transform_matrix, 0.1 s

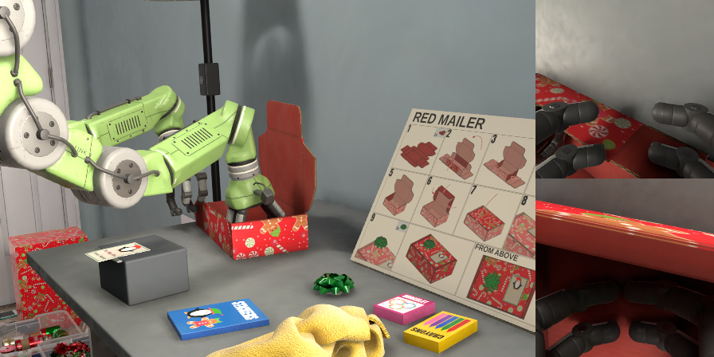R 587 -15 761, 18 3 -98, -98 0 -18, 3, tips 18 -12 131, 18 8 129, -18 11 130, -18 -12 130. L 522 162 812, -3 -53 -85, 4 84 -53, 40, tips 19 28 131, 18 -28 131, -18 -22 128, -18 28 131. Base. Camera -96 -1250 1169, 49 85 -19, 86 -50 -5
right matrix: 0.004 -0.983 0.184 0.587 -0.999 0.002 0.032 -0.015 -0.031 -0.185 -0.982 0.761; gripper: 0.003; thumb: 0.018 -0.012 0.131; index: 0.018 0.008 0.129; middle: -0.018 0.011 0.130; ring: -0.018 -0.012 0.130
left matrix: -0.999 0.041 -0.034 0.522 0.052 0.845 -0.532 0.162 0.007 -0.533 -0.846 0.812; gripper: 0.040; thumb: 0.019 0.028 0.131; index: 0.018 -0.028 0.131; middle: -0.018 -0.022 0.128; ring: -0.018 0.028 0.131
base: 0.000 0.000 0.000

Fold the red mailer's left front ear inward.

right matrix: 0.005 -0.985 0.175 0.579 -0.999 0.002 0.038 -0.016 -0.038 -0.175 -0.984 0.738; gripper: 0.026; index: 0.018 0.031 0.140; middle: -0.018 0.024 0.137; ring: -0.018 -0.011 0.130
left matrix: -0.999 0.035 -0.031 0.538 0.046 0.847 -0.530 0.148 0.008 -0.531 -0.847 0.812; middle: -0.018 -0.031 0.132
